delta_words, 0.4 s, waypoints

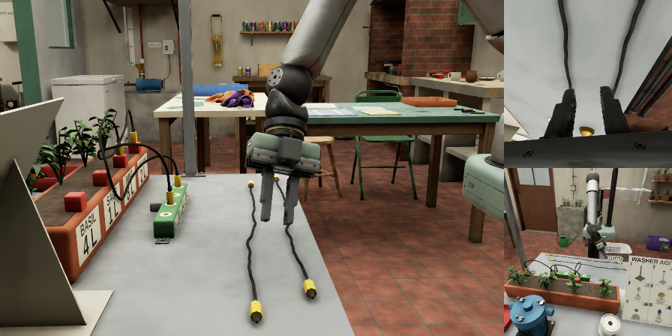R 38 242 683, -11 85 -52, 96 23 17, 26. Base. Camera 316, 0 24 97, 100 1 0

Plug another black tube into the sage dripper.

R right 43 down 17 near 60 tipnear 15 cw 14 tipright 14 B500500500
